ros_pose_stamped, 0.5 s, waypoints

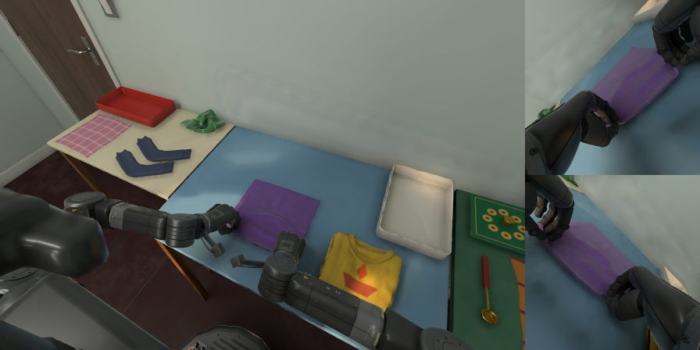R 418 -84 14, 18 1 -98, 97 19 17, 0, tips 16 44 121, 21 58 125, 4 55 124, -12 54 122, -28 56 109. L 420 100 14, 17 -2 -98, -96 20 -17, 0, tips 16 -44 121, 21 -58 125, 4 -58 124, -13 -56 122, -28 -58 110. Base. Camera 117 -206 725, 58 34 -74, 45 -89 -5
right_pose: {position: {x: 0.4183, y: -0.0836, z: 0.0142}, orientation: {x: 0.632, y: 0.770, z: 0.061, w: 0.064}}
right_gripper: {position: 0.0000}
right_thumb: {thumb_x: 0.0163, thumb_y: 0.0440, thumb_z: 0.1215}
right_index: {index_x: 0.0210, index_y: 0.0575, index_z: 0.1247}
right_middle: {middle_x: 0.0037, middle_y: 0.0551, middle_z: 0.1240}
right_ring: {ring_x: -0.0123, ring_y: 0.0539, ring_z: 0.1216}
right_little: {little_x: -0.0278, little_y: 0.0562, little_z: 0.1095}
left_pose: {position: {x: 0.4202, y: 0.1003, z: 0.0138}, orientation: {x: -0.630, y: 0.771, z: -0.062, w: 0.062}}
left_gripper: {position: 0.0000}
left_thumb: {thumb_x: 0.0160, thumb_y: -0.0437, thumb_z: 0.1209}
left_index: {index_x: 0.0208, index_y: -0.0581, index_z: 0.1247}
left_middle: {middle_x: 0.0038, middle_y: -0.0578, middle_z: 0.1240}
left_ring: {ring_x: -0.0128, ring_y: -0.0564, ring_z: 0.1215}
left_little: {little_x: -0.0281, little_y: -0.0582, little_z: 0.1096}
base: {forward: 0.0000, left: 0.0000, turn_left: 0.000}

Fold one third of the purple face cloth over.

right_pose: {position: {x: 0.4201, y: -0.0840, z: 0.0098}, orientation: {x: 0.630, y: 0.771, z: 0.063, w: 0.066}}
right_thumb: {thumb_x: 0.0175, thumb_y: 0.0584, thumb_z: 0.1160}
right_index: {index_x: 0.0206, index_y: 0.0464, index_z: 0.1211}
right_middle: {middle_x: 0.0046, middle_y: 0.0508, middle_z: 0.1229}
right_ring: {ring_x: -0.0123, ring_y: 0.0516, ring_z: 0.1216}
right_little: {little_x: -0.0278, little_y: 0.0545, little_z: 0.1095}
left_pose: {position: {x: 0.4228, y: 0.1010, z: 0.0106}, orientation: {x: -0.629, y: 0.772, z: -0.061, w: 0.065}}
left_thumb: {thumb_x: 0.0171, thumb_y: -0.0561, thumb_z: 0.1171}
left_index: {index_x: 0.0205, index_y: -0.0471, index_z: 0.1210}
left_middle: {middle_x: 0.0045, middle_y: -0.0525, middle_z: 0.1224}
left_ring: {ring_x: -0.0128, ring_y: -0.0538, ring_z: 0.1216}
left_little: {little_x: -0.0272, little_y: -0.0552, little_z: 0.1096}
base: {forward: -0.0001, left: 0.0000, turn_left: 0.000}
